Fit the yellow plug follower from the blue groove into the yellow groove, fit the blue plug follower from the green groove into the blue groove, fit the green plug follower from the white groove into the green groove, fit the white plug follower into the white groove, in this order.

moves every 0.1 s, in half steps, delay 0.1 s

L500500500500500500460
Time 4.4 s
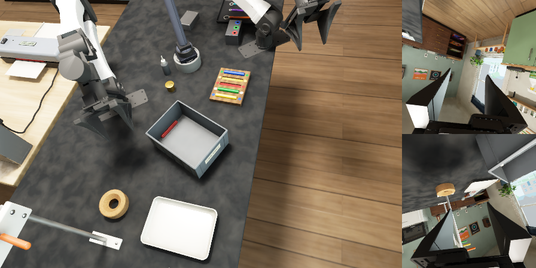C559 R422653336533558426594479526075 L563654397518554418595511529075

L493500497502506500460
L484502493503516497460
L466504487509530494472
L449504483512544491500
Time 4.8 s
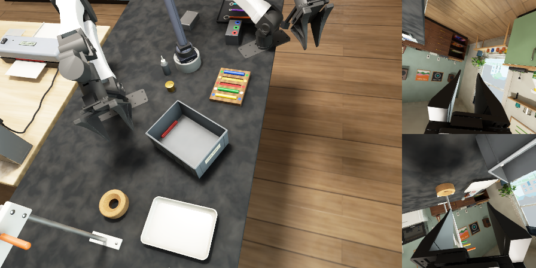C559 R422653336533558426594479526075 L561655397512556418597510521025

L431506479516558488500
L423510479517568486500
L415514479519574485500
L413516481519578485500
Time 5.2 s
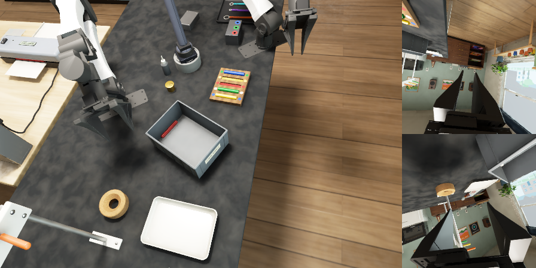C559 R422653336533558426594479526075 L546656393481564426597502477024

L414516483517578484500
L416514483517578484500
L416512483516578482500
L420512484516578480500
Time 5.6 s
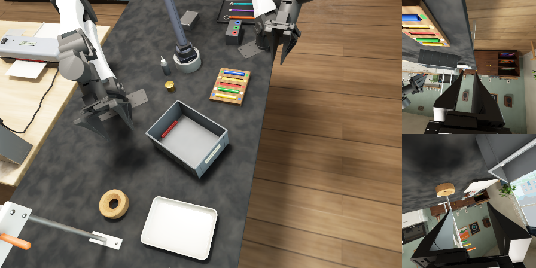C559 R422653336533558426594479526075 L532658391458572444579499439024

L421516488514580480500
L422514490512580481500
L421518488509580479500
L418522484508580480500
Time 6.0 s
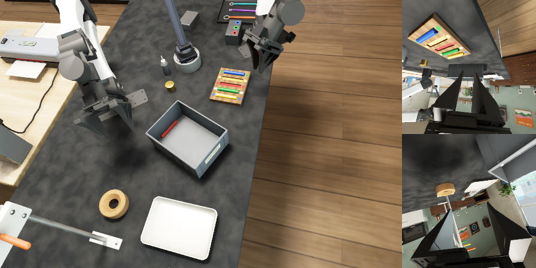C559 R422653336533558426594479526075 L517660389445581477536498407024

L412524486506582480500
L409526489504582483500
L412528492503578485500
L419532495501568487500
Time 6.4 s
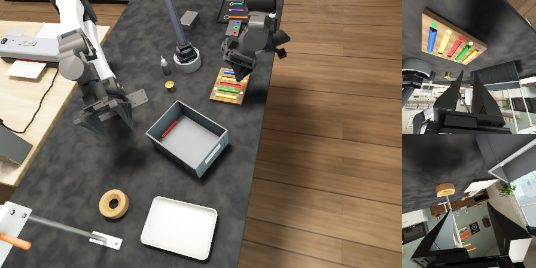C559 R422653336533558426594479526075 L504664387449586502495499400024

L436536499500554492500
L455536500501536494500
L473530500499522496500
L484520493
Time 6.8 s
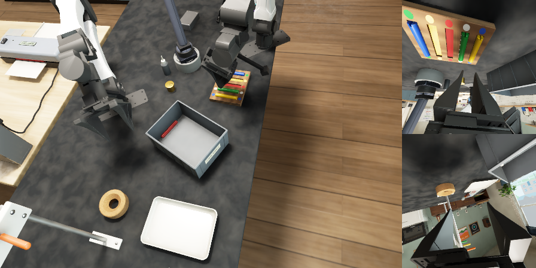C559 R422653336533558426594479526075 L496670389455588516470502405024

hold
L497506495498502500500
hold
hold
L500504498
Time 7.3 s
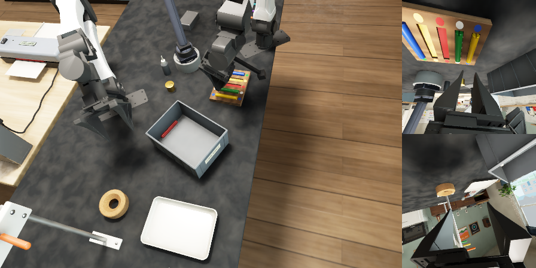C559 R422653336533558426594479526075 L495671387455588515468500405024

L507504494504500499500
L512506489505500497500
L520510487509498496500
L525518486513498495500
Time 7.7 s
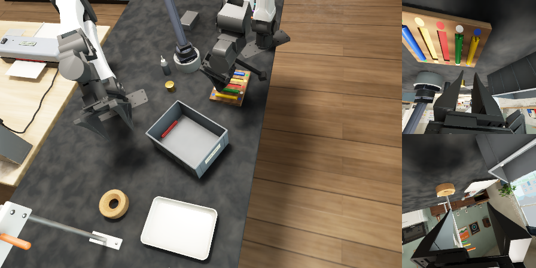C559 R422653336533558426594479526075 L497672386456588518469504405024

L524530490513498495500
L519538495511500495500
L510538500
L506536501502500500496
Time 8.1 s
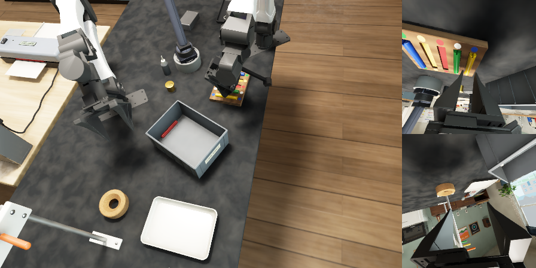C559 R422653336533558426594479526075 L500677385459588523469511405024

L505530503
L503522505
L503516505
hold
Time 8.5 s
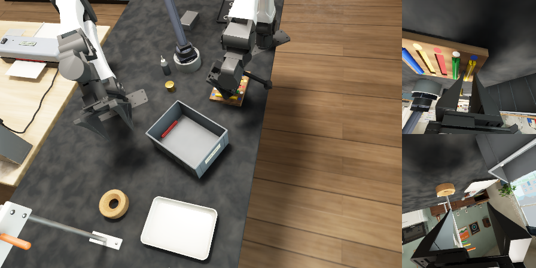C559 R422653336533558426594479526075 L500679385458588523470510405020

hold
L503516505503502497487
hold
L505516503
hold
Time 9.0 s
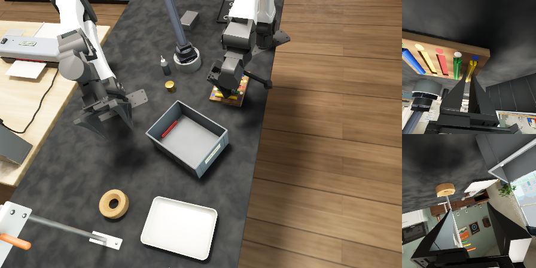C559 R422653336533558426594479526075 L500679386458588523469510405011

hold
hold
hold
L503490497500500500500
L505466495498500500500
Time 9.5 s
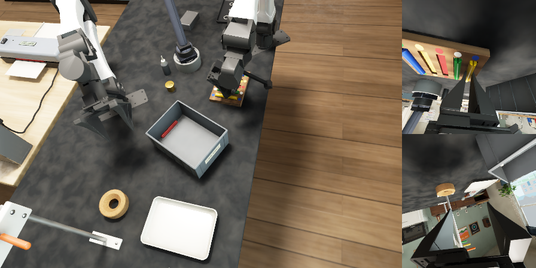C559 R422653336533558426594479526075 L500679386458588523470510405011

L507456511500500498500
L511458528497500497500
L521468553496500493500
L525480572493500489500
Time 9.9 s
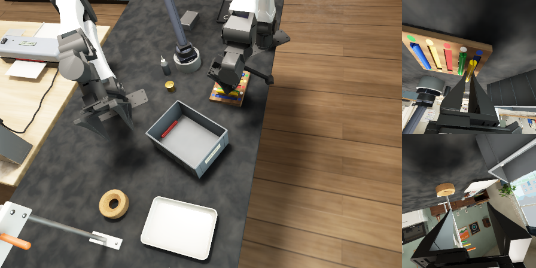C559 R422653336533558426594479526075 L502674388459588523470511405011

L528494584495500489500
L528504582497500488500
L521516561500500490500
L513522536
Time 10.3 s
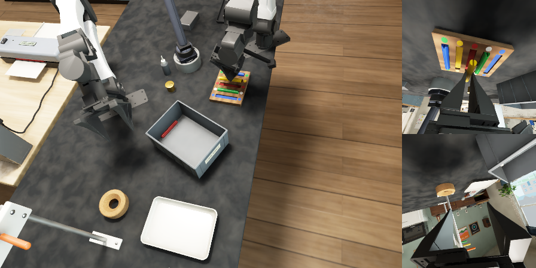C559 R422653336533558426594479526075 L507673401465591520470509405011

L506518517
hold
hold
hold
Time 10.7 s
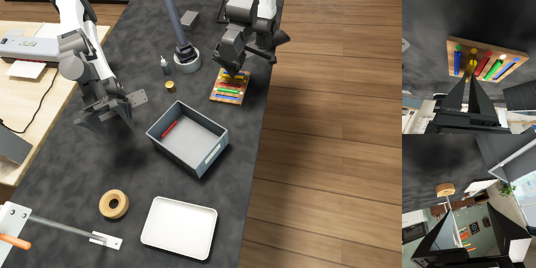C559 R422653336533558426594479526075 L508675404466592521470511405011

L500508502501500494500
L500516502501500487500
L500520502501500487500
L500520502
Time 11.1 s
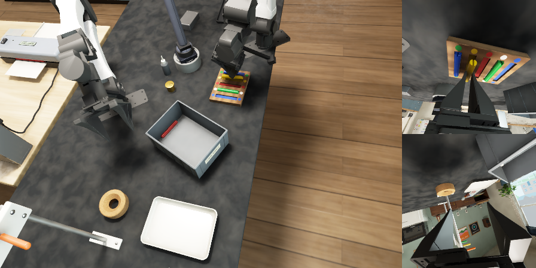C559 R422653336533558426594479526075 L508677404471593521470512405011

L497514505
L493510504503500503500
L494512501506500515500
L498516500508500525513
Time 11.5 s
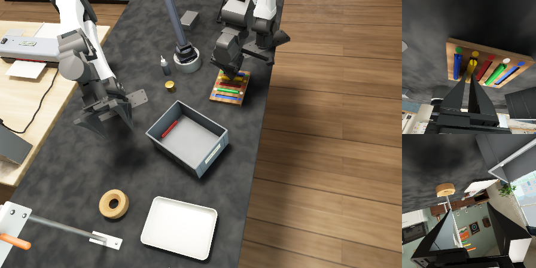C559 R422653336533558426594479526075 L507679404469593522470513405011

L500514500506500523500
L502510500
hold
hold
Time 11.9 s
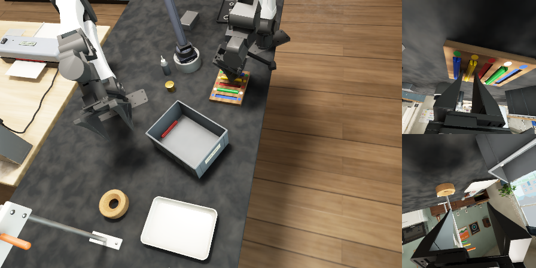C559 R422653336533558426594479526075 L506679405460588525469512406024

hold
L503492495498500500500
L501472494
L502460500498500499500
L502458508495500495500
L508476525494500491500
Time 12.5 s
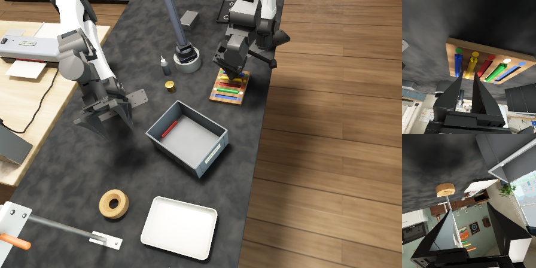C559 R422653336533558426594479526075 L507675405460588525469512406024

L509494537495500489500
L508510535496500491500
L509518529
hold
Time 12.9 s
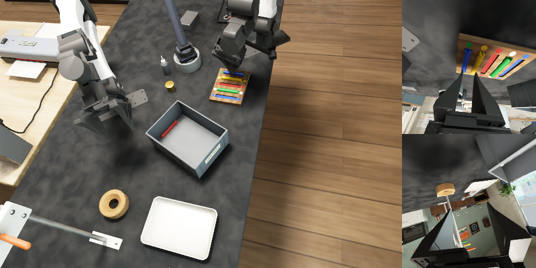C559 R422653336533558426594479526075 L508674410464591522470511405024

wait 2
L500502502
hold
L498510500501498498500
L498518500503498495500
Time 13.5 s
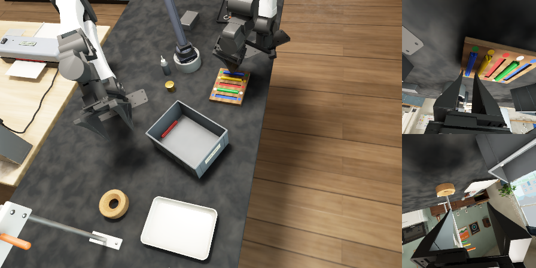C559 R422653336533558426594479526075 L508676411465591522470511405024

L498524500
L500524502501500498496
L503520505
L504516507
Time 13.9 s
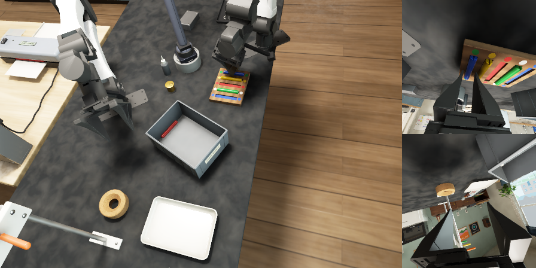C559 R422653336533558426594479526075 L508679411466591523471513405020

hold
hold
hold
L503510505501500498487
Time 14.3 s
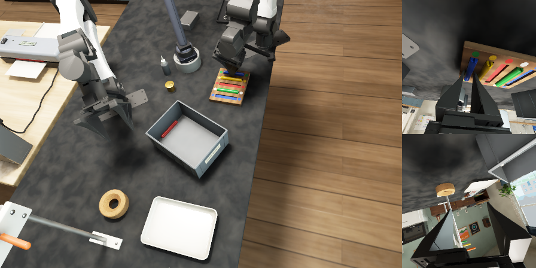C559 R422653336533558426594479526075 L508679411466591522470512405020

hold
hold
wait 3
L501488504502500500500
L498468500500500500500
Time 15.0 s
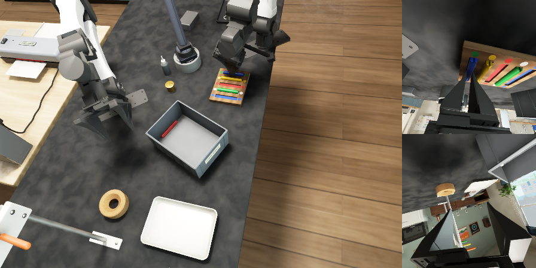C559 R422653336533558426594479526075 L508679411466591521471511405011

L493456489500500498500
L491456469497500497500
L485470446497500495500
L481484426499502494500
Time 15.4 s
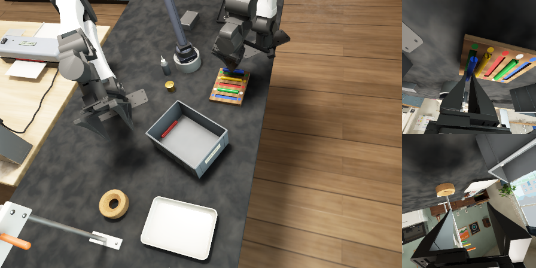C559 R422653336533558426594479526075 L507673409467592521471512405011

L476496407498502492500
L475502395496502491500
L478508398496502491500
L482516416
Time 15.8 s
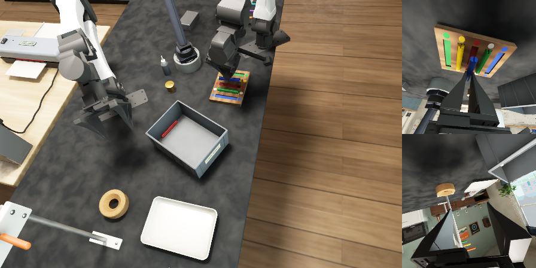C559 R422653336533558426594479526075 L503672394472594521471512405011

L491524447
L498530474500502498500
L499522488
L500514492
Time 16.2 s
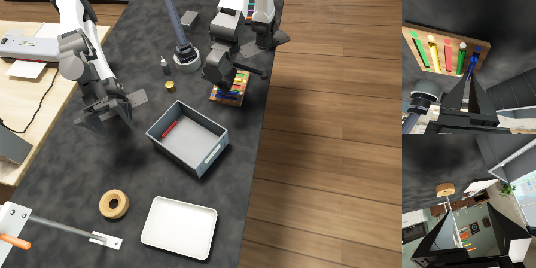C559 R422653336533558426594479526075 L501676386474594521471513405011

hold
L502506500500500498500
hold
hold
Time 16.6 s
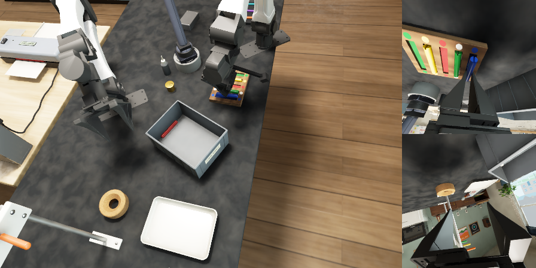C559 R422653336533558426594479526075 L501676385474594520471512405011

L500504502500500498500
L497504505497500497500
L497508505499498496500
L495512505499500496500
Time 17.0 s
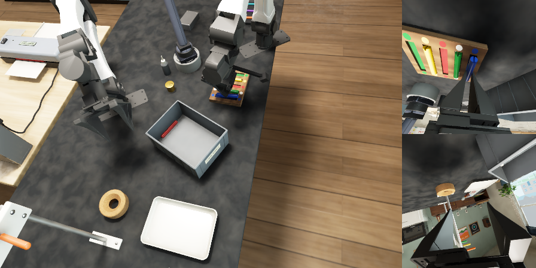C559 R422653336533558426594479526075 L501677385475595519471512405011

L493512504500500500500
L491512506503500503500
L493514504506500515500
L497516503508500525513
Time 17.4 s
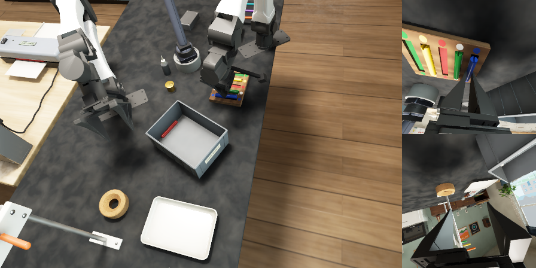C559 R422653336533558426594479526075 L499679386473594520471511405011

L499514502507500521500
hold
hold
hold
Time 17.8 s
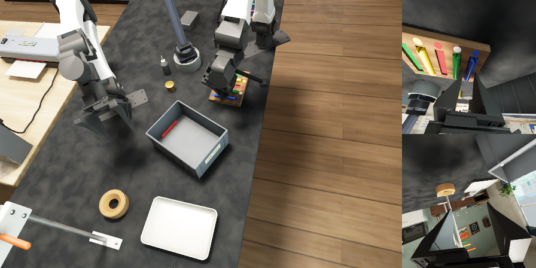C559 R422653336533558426594479526075 L499679385464591522470511405024

hold
L500490500500500502500
L500470498
L503460505
L508460515499500502500
L513474528499500506500
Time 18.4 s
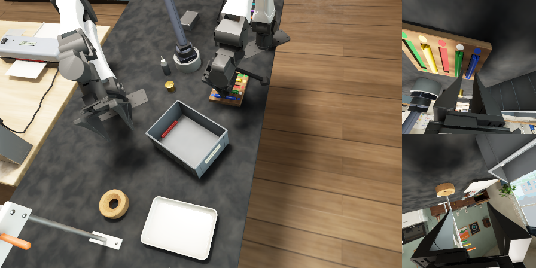C559 R422653336533558426594479526075 L500676387464590523470512405024

L514488534498500509500
L514506532
L509514522501500504500
L503514512
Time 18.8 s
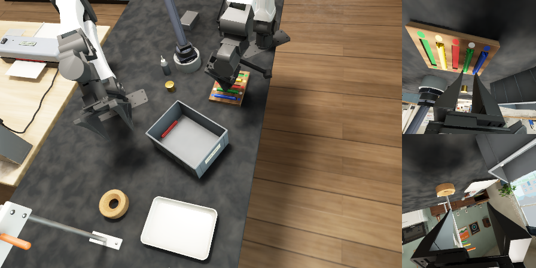C559 R422653336533558426594479526075 L502674391461589522470510405024

hold
L500502502
hold
L500500500
L496508499502502501500
L492518500
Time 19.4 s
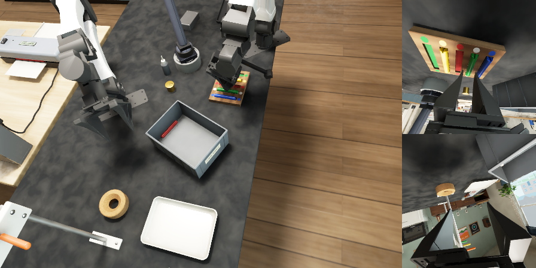C559 R422653336533558426594479526075 L502676392461589523470511405024

L494526499
L498528500502500501496
L499522502
L499516506
